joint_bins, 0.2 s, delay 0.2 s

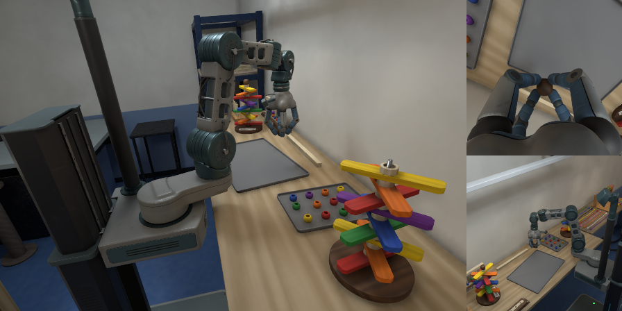R joints -15 -19 8 99 -1 72 -42, 517 247 160, 1 1 -100, 22 97 1, 26, tips 0 -22 157, 23 0 157, 0 24 157, -23 0 157. Torso joints 588. Base. Camera 177 -643 498, 14 90 -42, 98 -19 -8

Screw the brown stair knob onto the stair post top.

145 128 115 132 127 136 99 19 128 128 128 128 128 128 128 128 128 128 128 128 128 128 128 128
